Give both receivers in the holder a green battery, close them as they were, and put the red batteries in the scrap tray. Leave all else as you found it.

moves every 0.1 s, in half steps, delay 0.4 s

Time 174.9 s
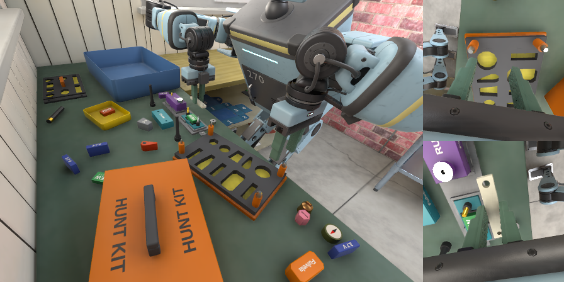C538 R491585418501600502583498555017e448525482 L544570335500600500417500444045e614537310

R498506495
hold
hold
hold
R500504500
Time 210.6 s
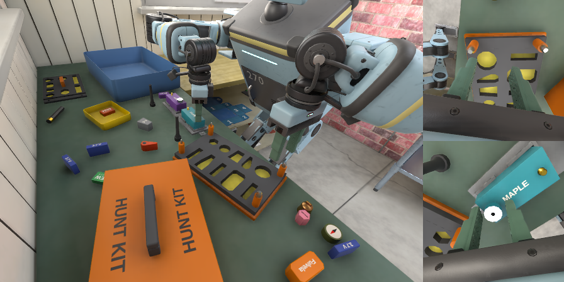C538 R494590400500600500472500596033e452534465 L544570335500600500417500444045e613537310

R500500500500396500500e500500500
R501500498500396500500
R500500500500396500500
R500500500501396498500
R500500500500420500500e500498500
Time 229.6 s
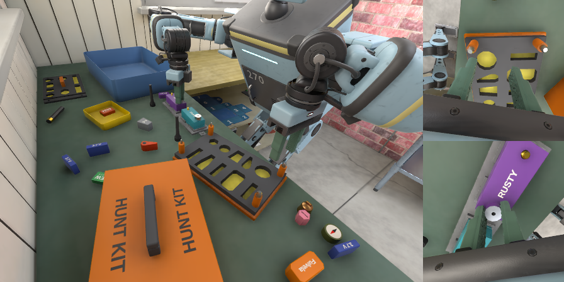C538 R475590429501600500508500600021e446533501 L544570335500600500417500444045e613538310

R500500500499398502500
R500500500500398500500
R500500500500398500500e499500502
R500500500500396500500
R500500500500396500500
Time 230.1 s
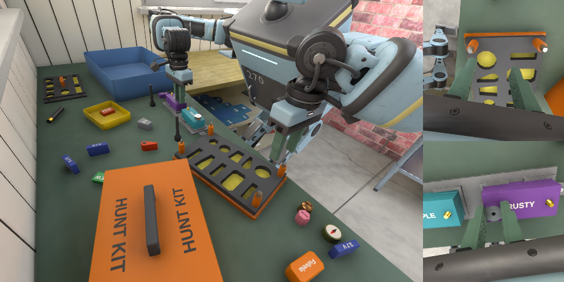C538 R475590429501600501422500563021e446534500 L544570335500600500417500444045e613537310

R500500500500422500500
R500500500500464500500
R500500500500490500500
hold
hold
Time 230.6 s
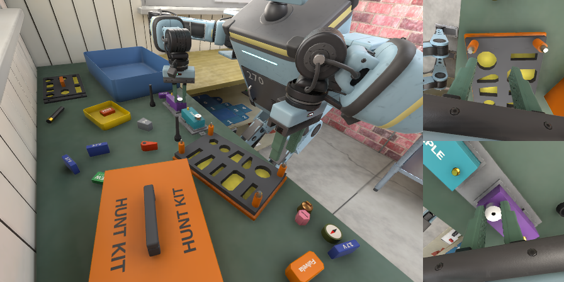C538 R475590429500600501402500478021e446535500 L544570335500600500417500444045e613538310

R500500500500500500513
hold
hold
hold
R500500500500524500500e500492500
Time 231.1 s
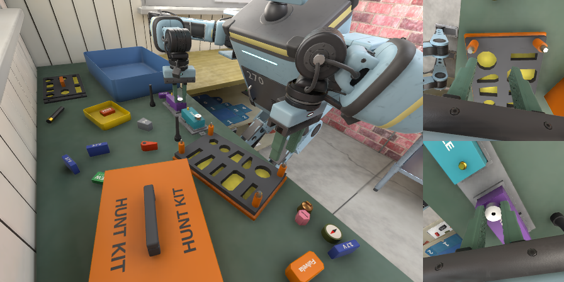C538 R475590429500600501404501473029e446535500 L544570335500600500417500444045e613538310

R500500500500566500500
R500498500500594500500
R500500500500602500500e500492504
R500500500500604500500
R500500500499604502500
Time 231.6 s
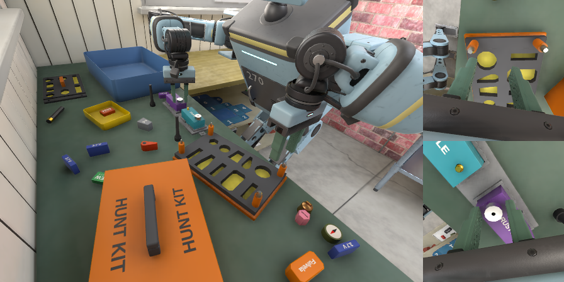C538 R475590429500600501400500496034e446534500 L544570335500600500417500444045e613538310

R500502500500604500500
R500500500500604500500e501494498
R500500500500602500500
R500500500500602500500
R500500500500604500500e501494498
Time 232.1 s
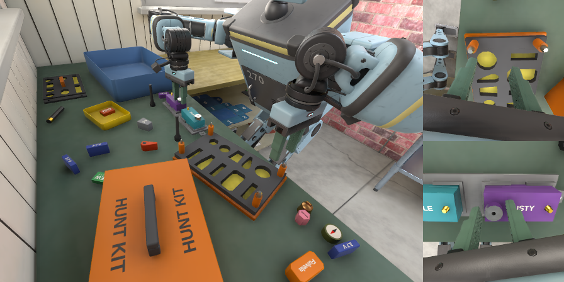C538 R475590429501600500442500581034e446534501 L544570335500600500417500444045e613537310

R500500500500604500500
R500498500500602500500
R500498500500604500500e501492503
R500500500500604500500 Le502494501
R500502500500602500500e502490496
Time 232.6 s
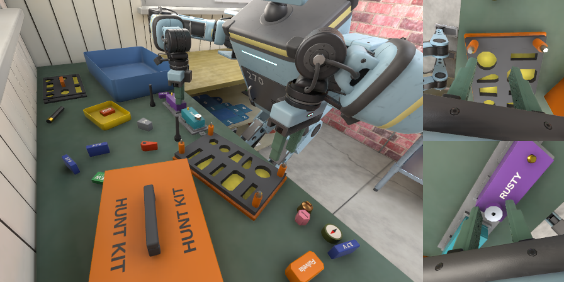C538 R475590429501600500536500593034e446532501 L544570335500600500417500444045e613538310

R500504500501602498500
R499496497500604500500
R500500500500604500500 L500500500
R500500500500604500500e501494498
R500500500500604500500
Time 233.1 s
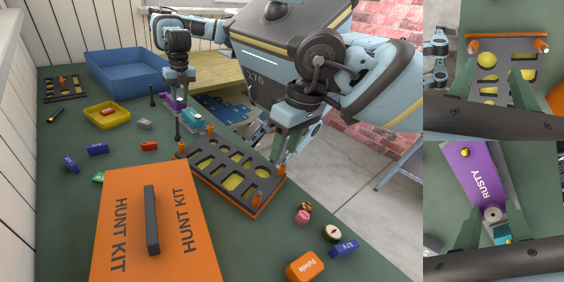C538 R475590429501600500597499522034e446531501 L544570335500600500417500444045e613538310

R500500500500604500500e501488498
R500500500500602500500
R500498500500602500500
R500500500500580500500
R500500500500538500500
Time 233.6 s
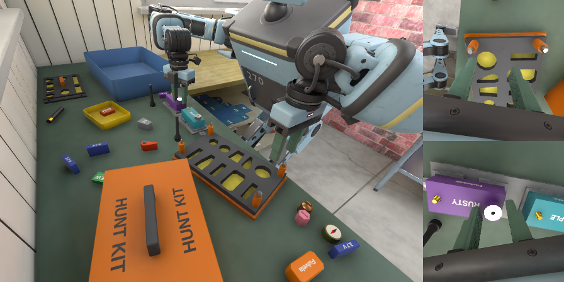C538 R475590429500600500572500431034e446529500 L544570335500600500417500444045e613538310

R500500500500510500500
hold
hold
R500500500500498500485
hold
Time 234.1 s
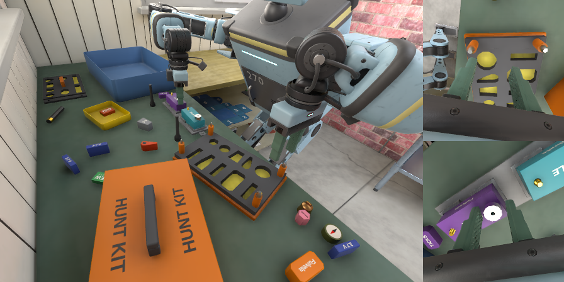C538 R475590429500600500524500403034e446529500 L544570335500600500417500444045e613538310

R500500500500500500500
hold
R500500500500476500495
R500500500500434500500e500498500
R500500500500406500500
R500500500500398500500
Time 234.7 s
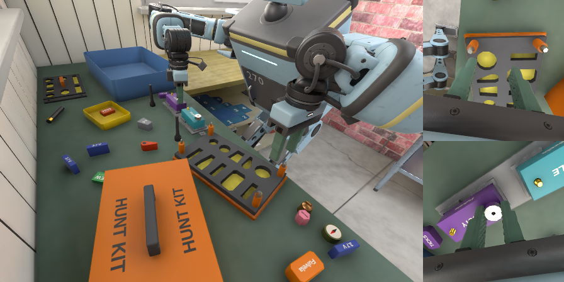C538 R475590429500600500524500403021e446529500 L544570335500600500417500444045e613538310

R500500500500396500500e499504502
R500500500500396500500
R500500500500396500500
R500500500500396500500e499504502
R500500500500396500500
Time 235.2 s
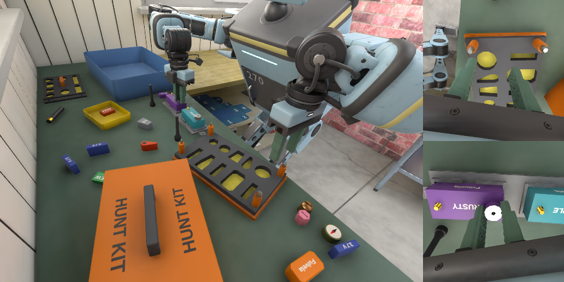C538 R475590429500600500588500452021e446530501 L544570335500600500417500444045e613538310

R500500500500396500500
R500500500500396500500e499502502
R500500500500396500500
R500500500500396500500
R500500500500398500500e499502502
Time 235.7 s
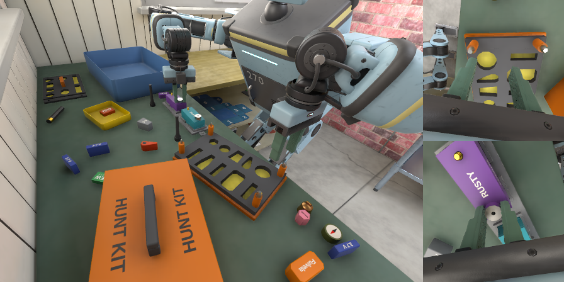C538 R475590429501600500588499547021e446532501 L544570335500600500417500444045e613538310

R500500500500398500500
R500500500500396500500
R500500500500396500500e500500500
R500500500500396500500
R500500500500396500500
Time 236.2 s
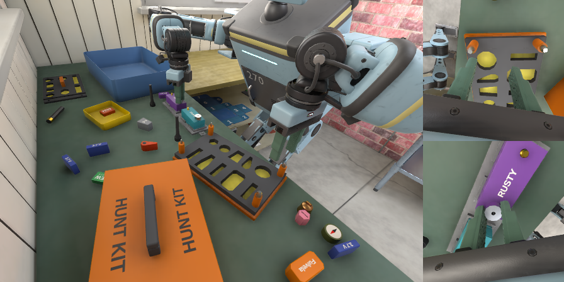C538 R475590429501600500510500599021e446532501 L544570335500600500417500444045e613537310

R500500500500396500500
R500500500500396500500e500500500
R500500500500396500500
R500500500500396500500
R500500500500396500500
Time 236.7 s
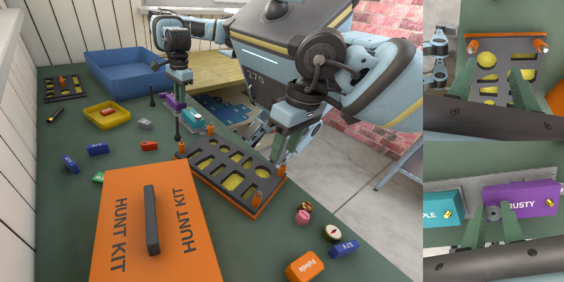C538 R475590429501600501422500563021e446534500 L544570335500600500417500444045e613537310

R500500500500420500500e499496502
R500500500500462500500
R500500500500490500500
hold
hold
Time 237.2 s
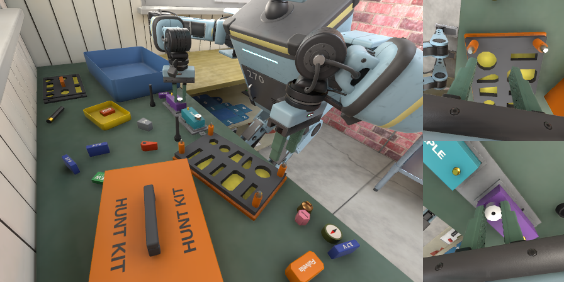C538 R475590429500600501403501476021e446534500 L544570335500600500417500444045e614537310

R500500500500500500512
hold
hold
hold
R500500500500524500500
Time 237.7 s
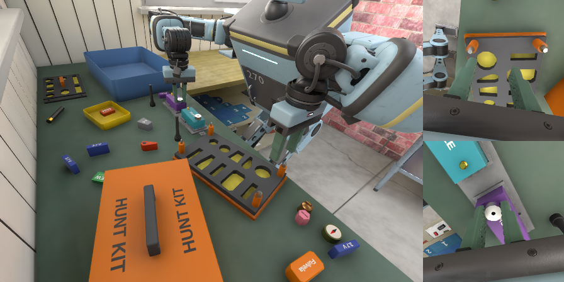C538 R475590429500600501404501472029e446534500 L544570335500600500417500444045e613537310

R500500500500566500500
R500500500500594500500
R500500500500602500500e500496500
R500500500500604500500
R500500500500604500500
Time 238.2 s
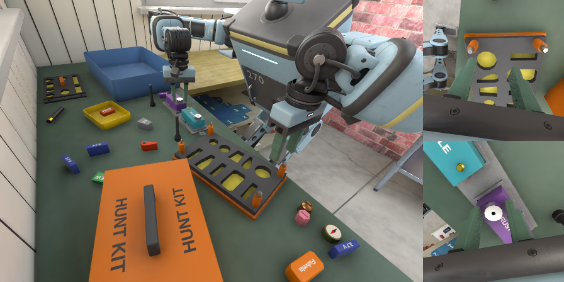C538 R475590429501600501400501495033e446534500 L544570335500600500417500444045e613537310

R500500500500602500500e501494498
R500500500500602500500
R500500500500604500500
R500500500500604500500e502492501
R500500500500602500500 Le502494501
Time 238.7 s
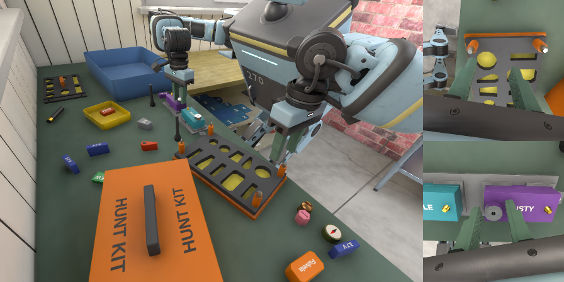C538 R475590429501600500440500580033e446534501 L544570335500600500417500444045e613538310

R500500500500602500500e502492496
R502504501502604501500
R499498497500604500500
R500500500500604500500e500498500
R499500502500604500500
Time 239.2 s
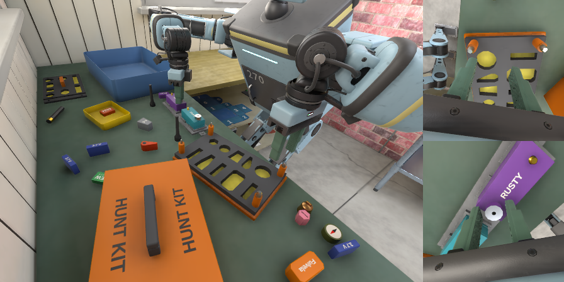C538 R475590429501600500533499594033e446532501 L544570335500600500417500444045e613538310

R500500500500602500500e501492498
R500500500500602500500
R500498500500604500500
R500500500500604500500e501492498
R500502500500602500500
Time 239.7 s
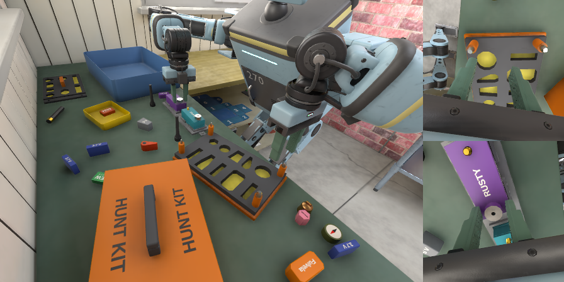C538 R475590429500600500597500524033e446531501 L544570335500600500417500444045e613538310

R500500500498602499500
R500500500498604499500e502496501
R500500500500604500500
R500500500500580500500
R500500500500538500500
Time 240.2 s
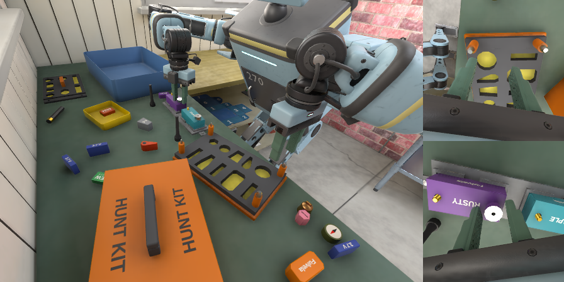C538 R475590429500600500574500433033e446530501 L544570335500600500417500444045e613538310

hold
hold
hold
R500500500500500500485
hold
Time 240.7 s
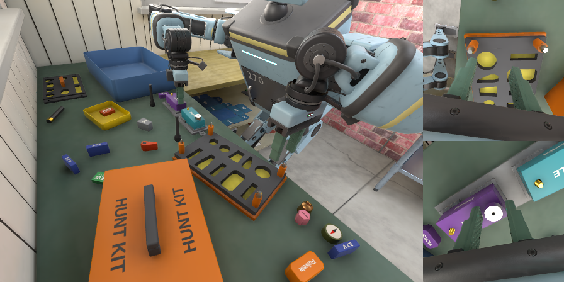C538 R475590429500600500526500404033e446529500 L544570335500600500417500444045e613538310

hold
hold
R500500500500476500500e500494500
R500500500500434500496
R500500500500406500500
R500500500500398500500e499504502
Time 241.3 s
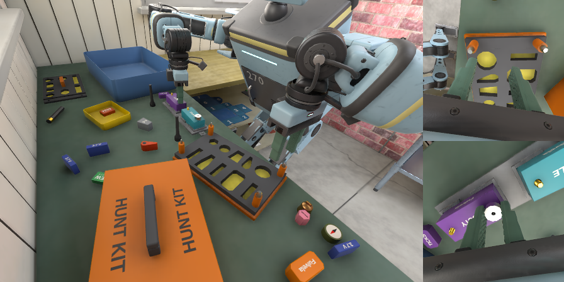C538 R475590429500600500526500403021e446529500 L544570335500600500417500444045e613538310

R500500500500398500500
R500500500500398500500
R500500500500396500500e499504502
R500500500500396500500
R500500500500396500500
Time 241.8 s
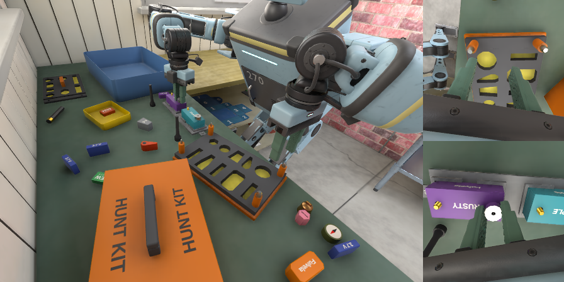C538 R475590429500600500588500453021e446530501 L544570335500600500417500444045e613538310

R500500500500396500500e500500500
R500500500500398500500
R500500500500398500500
R500500500500396500500
R500500500500396500500e500498500
